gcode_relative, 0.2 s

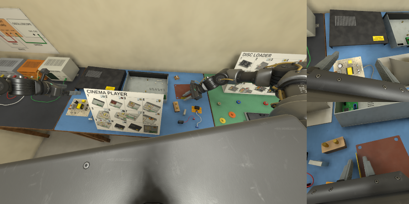R 477 -319 24, 8 57 -82, 99 -14 0, 30. L 569 434 176, 47 -33 -82, -57 -82 0, 110. Base. Camera 114 -11 701, 47 -8 -88, -17 -99 0

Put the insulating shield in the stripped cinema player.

T1 G91 G1 X0.1 Y0.0 Z-0.5 A0.0 B0.0 C0.0 S0.0
